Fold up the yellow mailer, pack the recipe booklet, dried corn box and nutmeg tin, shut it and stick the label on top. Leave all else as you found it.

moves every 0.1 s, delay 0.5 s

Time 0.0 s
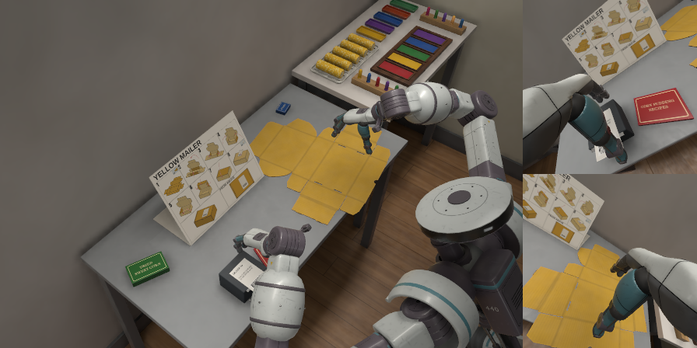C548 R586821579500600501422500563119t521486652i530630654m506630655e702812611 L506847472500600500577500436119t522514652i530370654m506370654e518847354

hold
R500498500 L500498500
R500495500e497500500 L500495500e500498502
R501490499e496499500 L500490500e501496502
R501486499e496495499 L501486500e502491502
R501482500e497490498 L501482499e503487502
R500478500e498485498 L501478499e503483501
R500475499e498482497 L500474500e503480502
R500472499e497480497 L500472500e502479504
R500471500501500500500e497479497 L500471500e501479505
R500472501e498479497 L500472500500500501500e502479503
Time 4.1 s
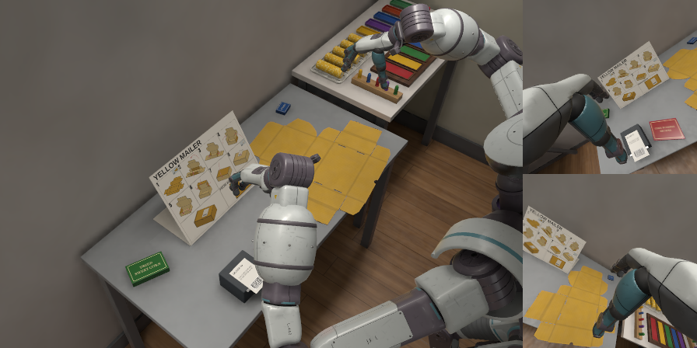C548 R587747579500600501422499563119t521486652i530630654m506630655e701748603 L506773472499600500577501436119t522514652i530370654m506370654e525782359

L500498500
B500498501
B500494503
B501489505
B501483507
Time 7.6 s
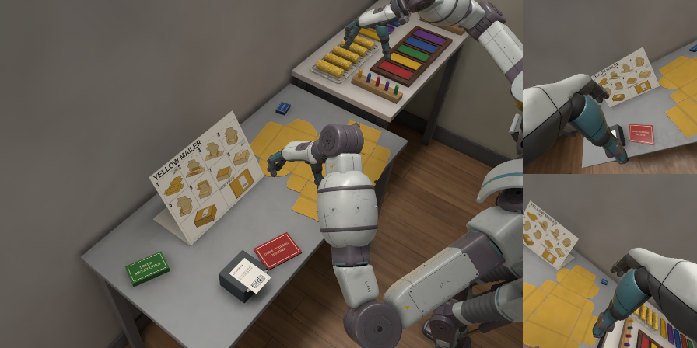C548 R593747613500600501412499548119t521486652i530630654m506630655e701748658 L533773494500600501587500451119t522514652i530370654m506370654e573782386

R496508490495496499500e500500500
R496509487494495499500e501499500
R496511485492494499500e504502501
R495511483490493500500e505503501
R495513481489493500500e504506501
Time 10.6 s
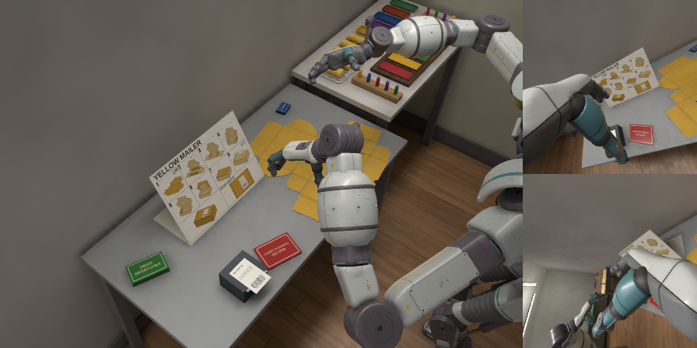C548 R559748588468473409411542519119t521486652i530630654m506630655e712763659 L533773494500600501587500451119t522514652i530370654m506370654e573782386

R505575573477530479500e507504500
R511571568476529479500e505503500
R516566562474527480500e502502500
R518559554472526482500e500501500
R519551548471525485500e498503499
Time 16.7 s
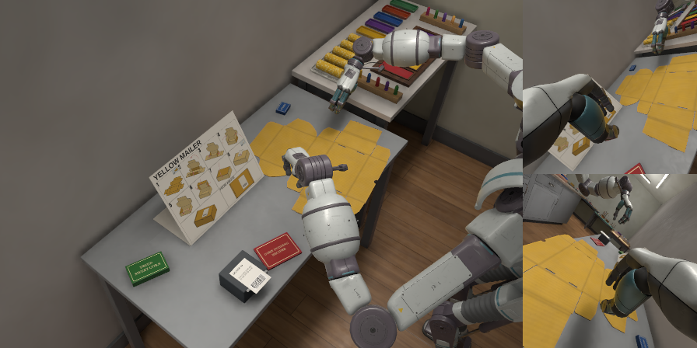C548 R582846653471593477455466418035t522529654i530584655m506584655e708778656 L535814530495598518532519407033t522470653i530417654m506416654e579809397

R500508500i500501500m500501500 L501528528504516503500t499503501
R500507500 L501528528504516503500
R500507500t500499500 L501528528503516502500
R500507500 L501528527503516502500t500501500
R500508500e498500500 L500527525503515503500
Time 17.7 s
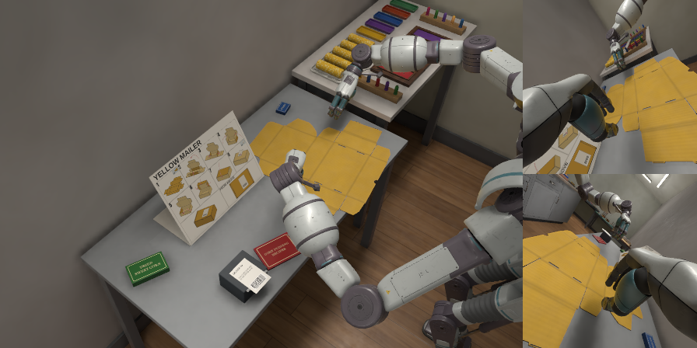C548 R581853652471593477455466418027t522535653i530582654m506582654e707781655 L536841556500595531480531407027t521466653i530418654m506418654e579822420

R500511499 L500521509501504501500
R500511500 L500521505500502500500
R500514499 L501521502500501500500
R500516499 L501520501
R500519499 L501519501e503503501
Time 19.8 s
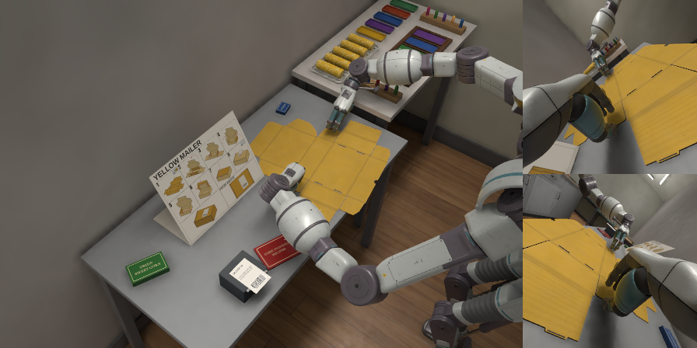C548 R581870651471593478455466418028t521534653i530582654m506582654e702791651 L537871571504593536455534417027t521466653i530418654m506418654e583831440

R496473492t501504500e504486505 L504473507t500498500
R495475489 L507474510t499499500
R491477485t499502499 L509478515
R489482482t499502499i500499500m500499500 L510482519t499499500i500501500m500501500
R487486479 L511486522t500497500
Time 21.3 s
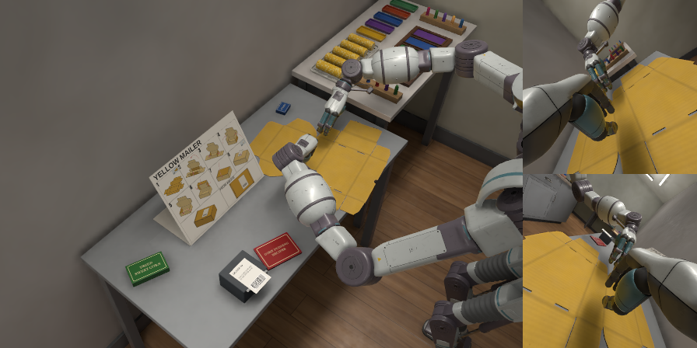C548 R568856629471593477455466418019t522539652i530578654m506580654e699785652 L549856593504593536455534417018t522460652i530422654m506420654e581829455

R499471498t499492502i500506501m500503501 L501472501t500503500i500498500m500499500
R500455501i500504500e508477510 L499456500t500503500
R505452503e510473511 L500452495m500499500
R515465504t500497500i500503500m500502500e518480510 L504465485t500504500i500497500m500498500
R528483503t500499500i500501500m500501500 L511482475t500502500
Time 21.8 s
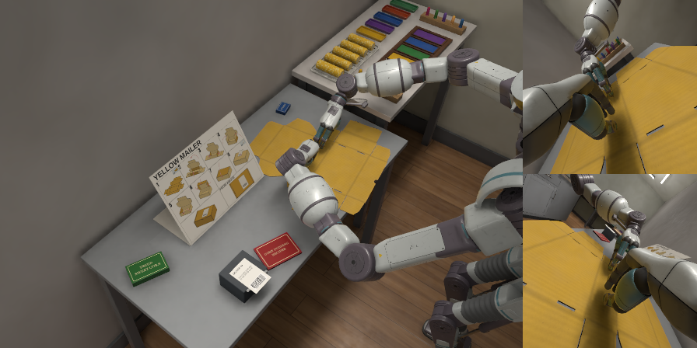C548 R565868624471593477455466418011t522543652i530574654m506576654e695792649 L551869599504593536455534418018t521461653i530423655m506421655e584832459

R549497500t500497500i500502500m500503500 L525498459t500503500i500497500m500497500
R564498497e562489508 L536499448
R571502499e565486506 L539502440m500499500
R570506501e561487502 L535506439
R569515505e559491498 L530516438
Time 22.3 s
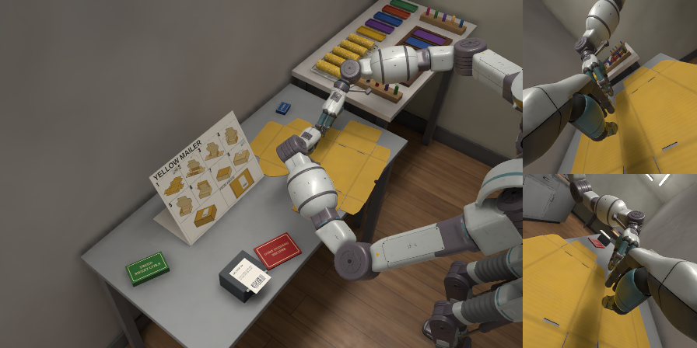C548 R569849625471593477455466418023t521536653i530580654m506580655e703782654 L552850595503593537455534417023t521464653i530421654m506420655e580828453

R566519509e555489496 L527520439
R561524508e545489495 L525525443
R552525505 L524526452
R537525500 L518525468
R523526497 L515527482e513500480
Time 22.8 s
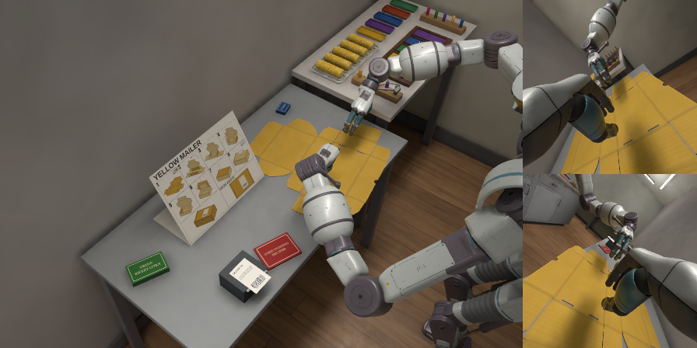C548 R601851625471593478455466418027t521534653i530581654m506582655e735776657 L570851568503593537455534417027t521466653i530418654m506418655e588833421

R511527495 L511527493
R506525495 L509525498
R503517493 L507518501
R499507492 L506508504
R496503490 L505502508
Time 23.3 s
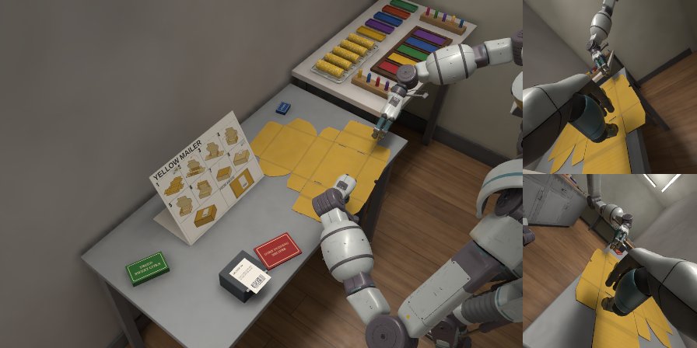C548 R627862627471593477455465418027t521534653i530581654m506582655e751773655 L581862545504593537455535418027t521466653i530418654m506418655e599833398

R494502490 L505501510
R495499493 L504498509
R496494495t502499500 L503493506
R497485495 L502485505
R496477494 L503477505t500497500
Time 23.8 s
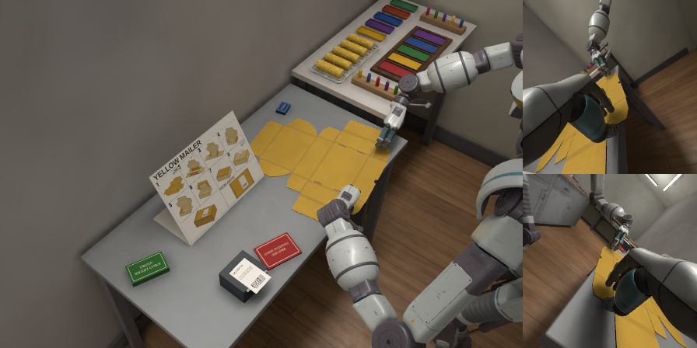C548 R629870624471593477455466418026t520535653i530581654m506582655e751775654 L585871545504593537455534418027t521466653i530418654m506418655e601835399

R495474491t501504499 L505474508
R493475488 L507474512t501494500
R490478484t500506499 L509478517500500500500
R488482480t500504499i500499500m500499499e495496502 L511482521t501494499i500501500m500501500
R486488477t500507499m500498499e491498503 L513488524t500493499
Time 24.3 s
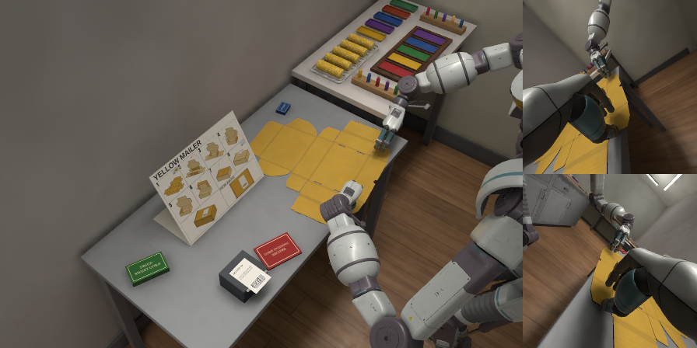C548 R627868621471593477455466418030t521531654i530581654m506582655e751775654 L587868548504593536455534417031t521469654i530418654m506418655e600836400

R485494475t500512498i500496499m500497499 L514494527t501490498m500502500
R483502472t501513498 L515502529t501492499m500501500
R482512472t501510498i500496499 L515511530t502490498i500503499m500502499
R483523476t502503500i500497500m500498500 L511520526
R487531482t501498501i500497499 L509530521i500503499
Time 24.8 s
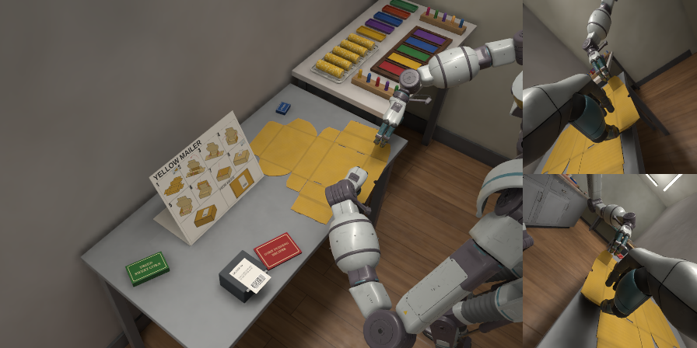C548 R624855615471593478454467418033t521528654i530581654m506582655e751771655 L590856554503593536455533417033t521472655i530418654m506418655e596835406

R491536486t500495502i500497499m500497499 L507534516
R494534489t500500501i500496499m500496499e484516498 L506531512i500501500
R497522493t500503499i500496499 L505522507t500499500i500501500m500501500
R499511498t500505499i500496500m500497500 L502511502t500498500i500502500
Rt499493503i500505502m500501502 Lt500496499i500502500m500502500
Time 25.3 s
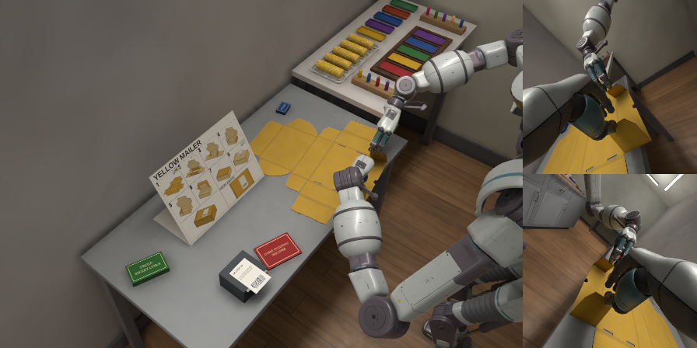C548 R616857601472593477455466418006t522551648i530576653m506578654e742777656 L597859568504593536455533417017t522458652i530421654m506421654e597841420

Rt499494502i500505502m500502501 L500501500t500495499i500503500m500502500
Rt500505499i500497499m500498499 Lt500495499i500503500m500502500
Rt500496501i500501501m500501500 Lt500494498i500504499m500502499
Lt500494498i500504499m500503499
Lt501493498i500504499m500503499
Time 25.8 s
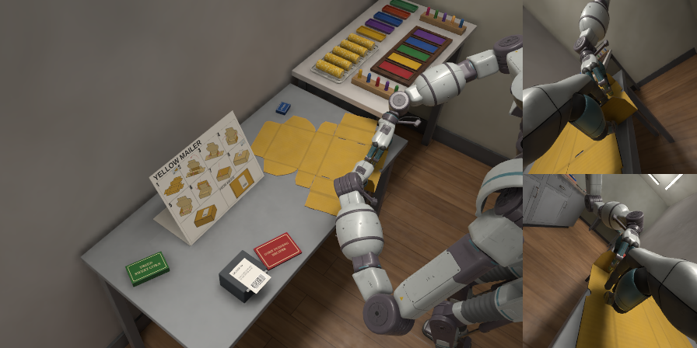C548 R613869597471593477455466418003t522548650i530571652m506574653e738781655 L600869572504593536455534417016t522459652i530423653m506421654e600844423

Rt500497501 Lt501494499i500503499
Lt501494499i500502499m500502500
Lt500496500i500501500
Lt500498500
Lt499500500i500501500
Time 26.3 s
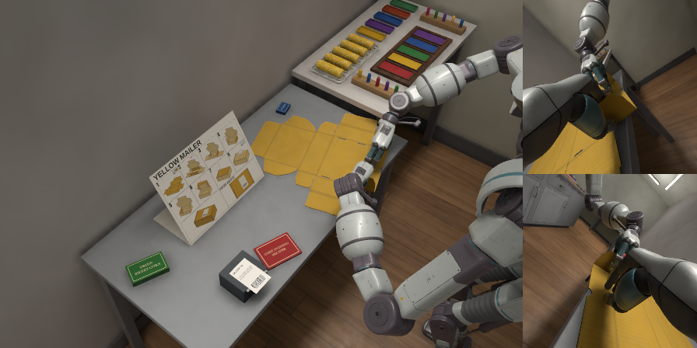C548 R613869597471593477455466418013t522542653i530575655m506575654e738781655 L600870572504593536455534417006t522453651i530429653m506425653e600844423

R500499500t500498500i500502500m500502500 Lt500498500i500502500
R500492500t500495500i500505500m500505500 Lt501489496i500507497m500503499
R500483501t500494500i500506500m500506500 Lt501486495i500508497m500504499
R500475502 Lt501485494i500509497m500505499
R501472502 Li500509497
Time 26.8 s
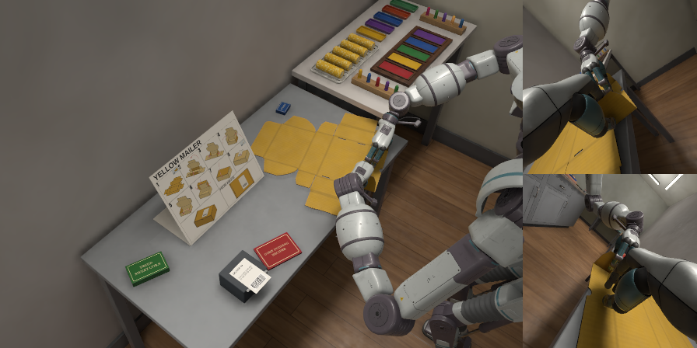C548 R614869597471593477455466418015t521540653i530576655m506576654e738781655 L600870572504593536455534417003t522451651i530429653m506428653e600844423

R501470502 Lt501485494i499510496
R500470502 Lt501483494i499511496m500502499
R501474503e504486502 Li499512496m500503499
R501480503 Lt502481493i500513496
R502487505 Lt502480492i500514495m500504499
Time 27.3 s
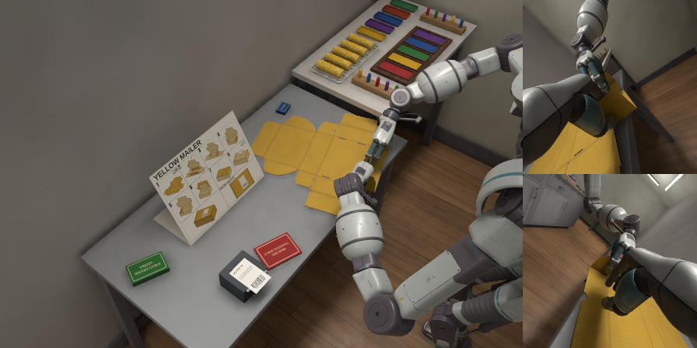C548 R613863598471593477455466418026t521535653i530581655m506581654e739779656 L599870572504593536455534417000t522450651i530430653m506431652e600844422

R504493507 L499500500500501500500t502479491i500515494
R508496512 L496500497500502500500t502477491m500505499
R511497516500501500500 L492500492500504500500t502476490i500516493
R513498519500502500500 L488501488500505500500
R514498520500502500500 L486501485500506500500t502476490i499518493m501504498
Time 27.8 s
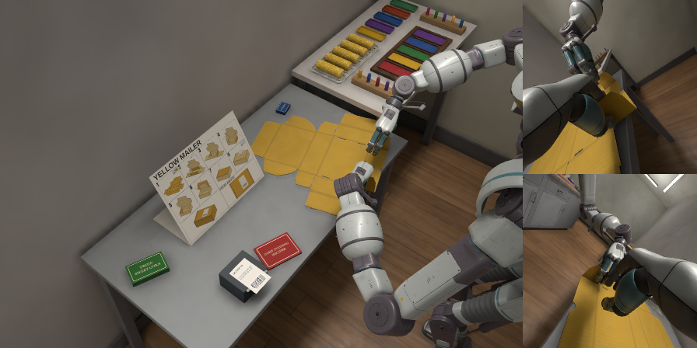C548 R614848599471593477455466418027t521534653i530582655m506582654e743772656 L600870572504593536455534417000t522450651i529431653m506432652e600844422

R514499520 L486501486500506500500
R513499519500502500500 L486501486500506500500
R510499516 L486501487500506500500t502478491i500515494
R508499512 L486501487500505500500t501482493i500512496m500503499
R505499507 L488501489500505500500t502479491i500514494m500504498
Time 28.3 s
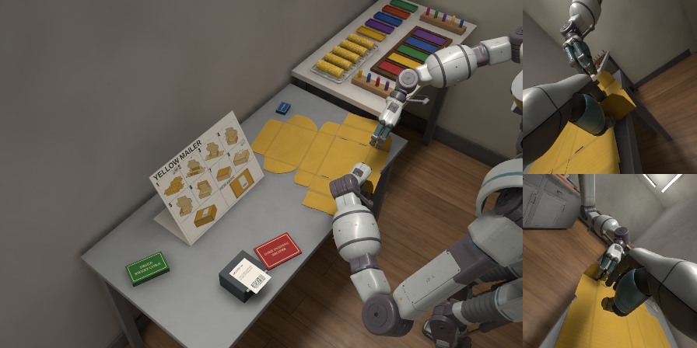C548 R618847605471593478454466418027t521534653i530582655m506582654e748770656 L597870569505593536452534419000t523449651i531431653m506434653e598842421

L490501491500504500500t502476489i499517493m500505497
L494501495t502475489i499518492m500506497
hold
L500500500
Lm501505498
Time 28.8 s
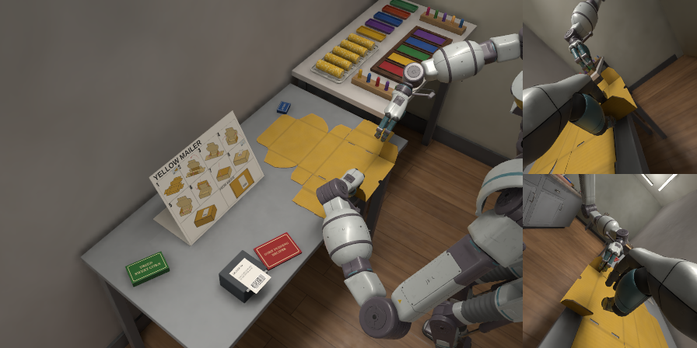C548 R624846614470593478452465420027t521534653i530582655m506582654e755767654 L589870561509593536444534425000t522449652i530431654m506433653e595838417

R499500499500501500500
R499500495500502500500 L497500496
R500501489500503500500 L493501492
R501501484500505500500 L489501489
R501501482500506500500 L488500487
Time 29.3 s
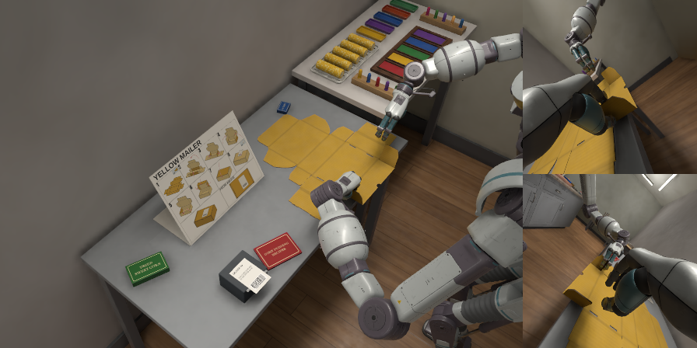C548 R624846615470593478452466420027t521534653i530582655m506582654e755767654 L587870559511593535442535427000t523448652i530432654m505435652e595838417

R501501481500506500500 L487500487
R500501481500505500500 L487500487
R499501485500504500500 L490500490
R499503489500503500500 L493500493t502481492i499513495m500504498
R499508493 L496500496t500493498i500504499m500502500
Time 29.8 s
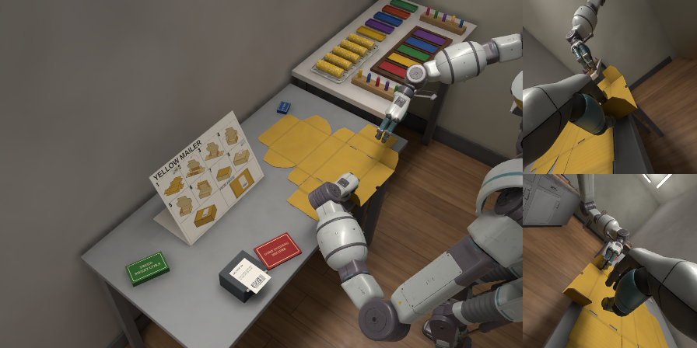C548 R624846610469593480447466422027t521534653i530582655m506582654e757766654 L584870556511593535442535427000t522448652i530432653m506434653e594837414

R498514496e493503502 Lt500501500i500499500m500499500
R498522498 L499500499
R498526499 L499499499t500500499m500499499
R500527498 L499497499t500500499i500499500m500499500
R499523498 L502495499m500499500
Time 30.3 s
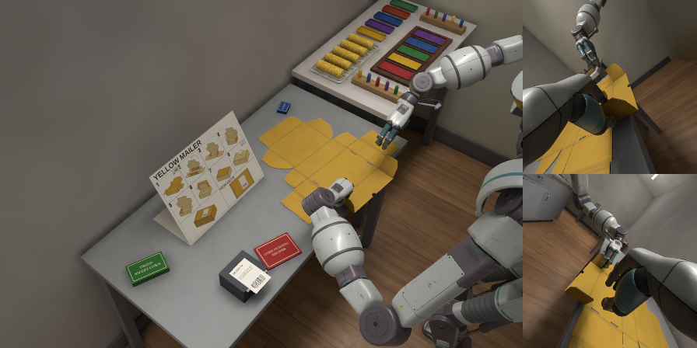C548 R624847602468593482441466427027t521534653i530582655m506582654e758767654 L579870551511593535442535427000t522449652i530432653m506434653e594835411

R498514498 L505490497t500505500i500495500m500494500
R497505496i500499500m500499500 L507485495t499512501i500490500m500490500
R496500494 L507482494t499514501i499489501m500489501
R494498492t500501500 L508482496t499505501i499497501m500497501
R491495489t500503499i500498499 L508484502t500503501i499498501m500497501e495494499
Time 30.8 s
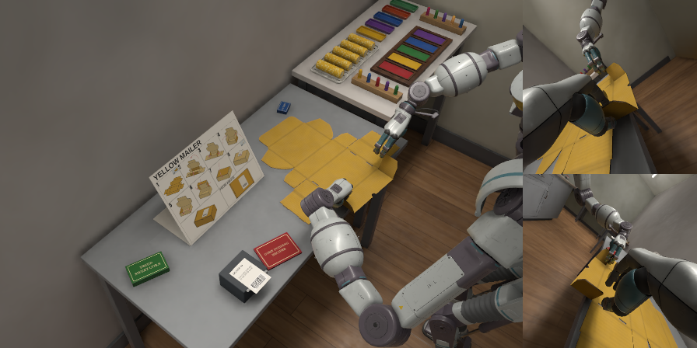C548 R623858601468593482441466427027t521534653i530582655m506582654e754770654 L579870550510593535441534427000t522451652i531430654m506432653e594835410

R488493486t501507499i500496499m500499500 L509488509t500500501i500501500
R486494483t501512497i500493498m500497499 L512493515m500498500
R484497481t502516496i500490497m500496498 L516498519t500497500i500503500m500502500
R484502480t502520494i500487496m500493498e478504503 L517502521500500500500t500495499i500502500m500501500
R483507480t501513496 L516507521t501490498i500505499m500503500
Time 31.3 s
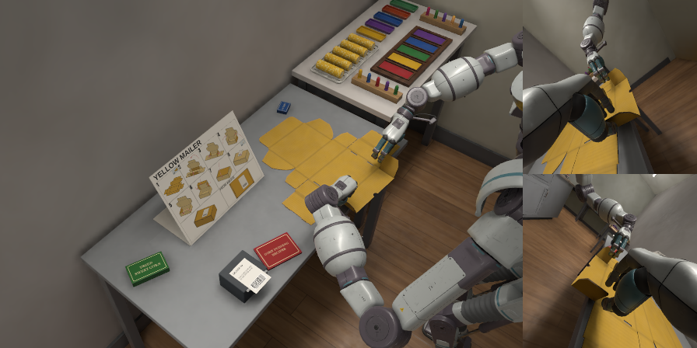C548 R622861599468593482441466427026t521534653i530581655m506581654e751773655 L582863548510593535441534427023t521464653i530420655m506422654e593833407

R485517483t498487504i500509503m500503502 L514517518t501485496i500509497m500504498
R489526486t498486505i500507503m500502502 L512526514t501485496i500509497m500505498
R494524491t499490503 L507524508t501490497
R497513496t500502500i500499500 L504513504t500496499m500502500
R499495498t501503500 L502496501t500501500i500500501m500500501
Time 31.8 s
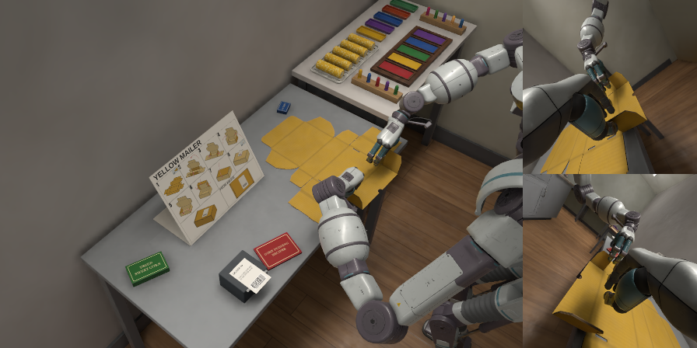C548 R614859589468593482441466427000t523553648i530569651m506576652e741775656 L589860557510593535441534426019t521461653i530422655m506422654e592834414

R499477499t500498500i500501500m500501500e501485504 L502478501t500509502i500496501m500497501
R500459501t500493501i500504501m500502500 L500460500t500514503i500492502m500494502
R501452504i500503501m500501500 L497452498t500511503i500494502m500497502
R499460512t500494501i500504501m500503501 L486459498t500509502i500494501m500495501
R495476524t500497500i500502500m500502500 L475476499t500503500i500498500m500499500
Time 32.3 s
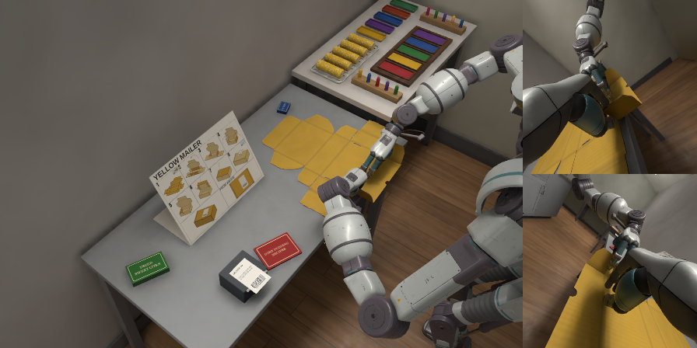C548 R610868584468593482441466427012t521544652i530575654m506577654e735780656 L593869562510593535442534426000t522448650i530430652m506427653e595838418

R485490543t500496500i500503500m500504500 L456490506t500505500i500496500m500496500
R475496558i500502500m500502500e492502501 L438496514t500503500
R473502562i500502500e486505501 L433502515
R476507560e485508500 L437507511
R481513557e484512499 L440512507
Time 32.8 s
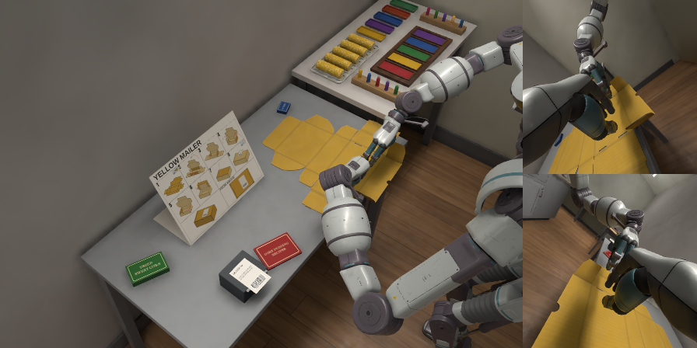C548 R610850587468593482441466426021t521537653i530579655m506579655e740771657 L590850561510593535441534426020t522462653i530422655m506421655e588833419

R483517557e482513499 L441516506
R484521554e480514499 L444521505
R485522550e479514498 L447522505
R488519541e481512498 L456519504
R491514531e484509498 L468514503
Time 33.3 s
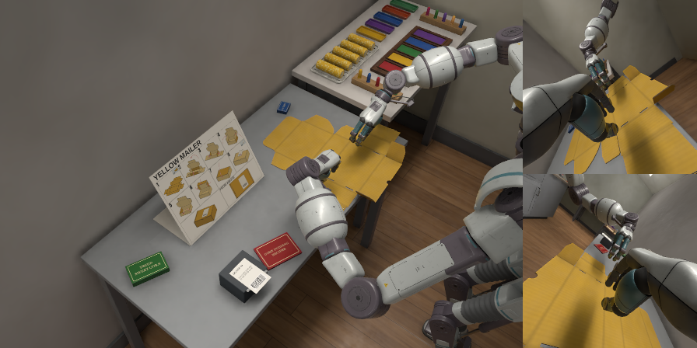C548 R598849615468593481442465426027t521534653i530582655m506582655e734775657 L561850566511593535441535427027t521465653i530418655m506418655e580827432

R496509517 L483509501
R498502506
hold
hold
L500500499
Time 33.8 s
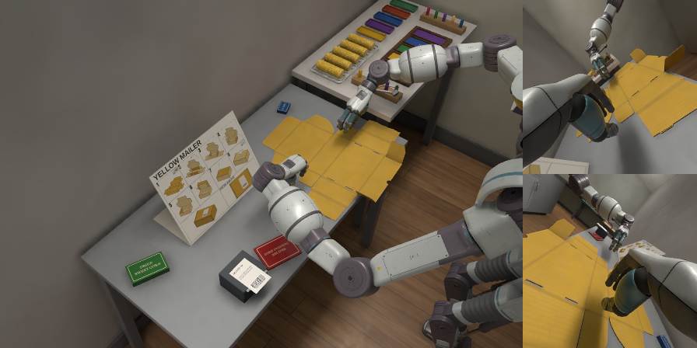C548 R590859640468593481442465427027t521534653i530582655m506582655e724782656 L534859569511593535441535427027t521465653i530418655m506418655e576823445

hold
L499500500
L499500500
hold
L500500499
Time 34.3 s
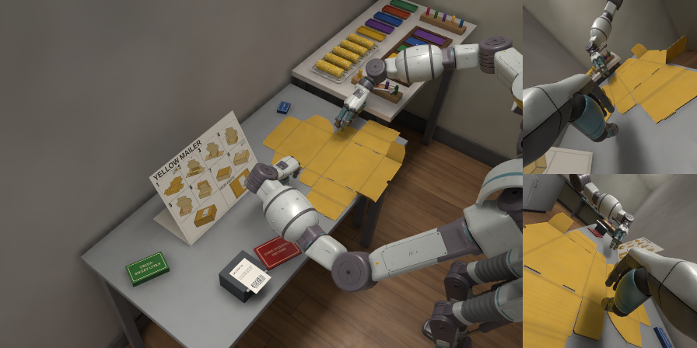C548 R589860643468593482442466426027t521534653i530582655m506582655e723782656 L532861569510593535441534427027t521465653i530418655m506418655e576823446

hold
hold
L514498508497498501500t500503500i500497500m500497500
L528496516494497503500t500506500i500494500m500494500
L541494523492496504500t500509500i500492500m500491500
L545493526491496504500e499500501
